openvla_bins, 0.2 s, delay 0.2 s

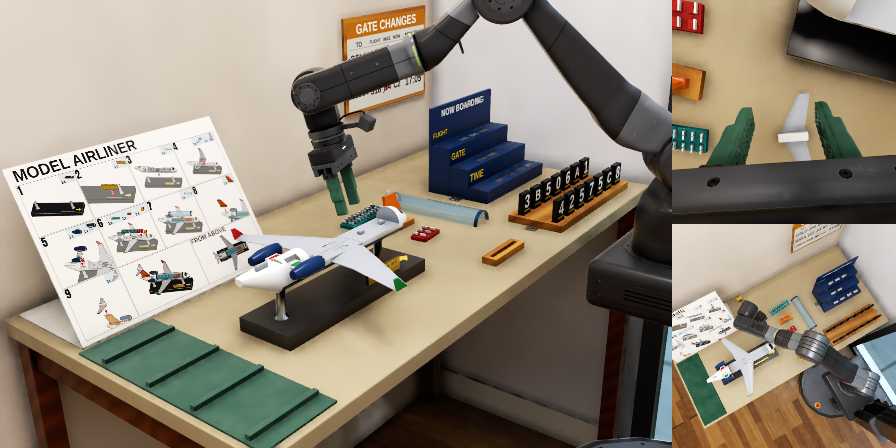R 22 -39 1490, 27 93 26, -36 35 -87, 54. Base. Camera 596, -4 -93 -36

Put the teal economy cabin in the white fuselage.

131 125 149 126 181 145 124 128 128 128
